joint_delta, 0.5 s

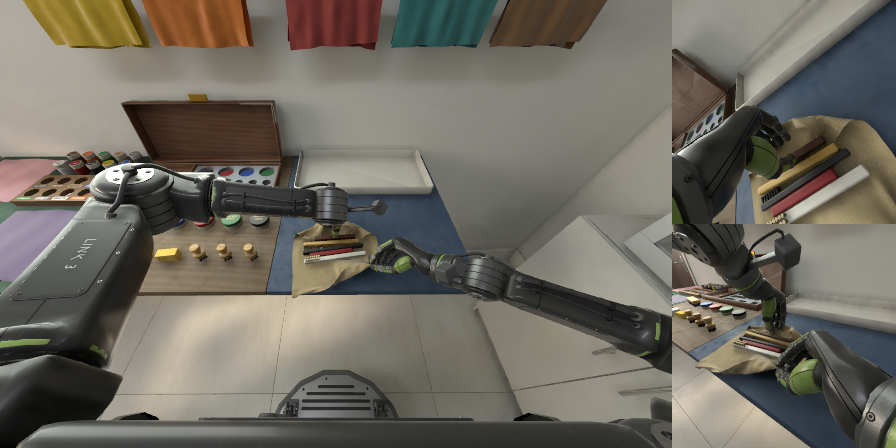R joints 37 67 -67 128 36 -20 72, 386 -100 843, -1 68 -73, 95 24 21, 0, tips 16 46 121, 21 58 125, 4 54 124, -12 52 121, -28 55 109. L joints 87 17 -102 99 46 -79 95, 510 3 836, 1 1 -100, -100 -6 -1, 20, tips 15 -30 124, 21 -65 125, 4 -65 125, -13 -65 121, -27 -68 110. Torso joints 359. Base. Head 0 49. Camera 100 -1 1325, 66 0 -75, 0 -100 0

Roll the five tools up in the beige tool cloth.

Rt501508497i500492497m500499499r500500500l500500500 L489498495492488507502501t500501500i500500500m500500500r500500500l500500500
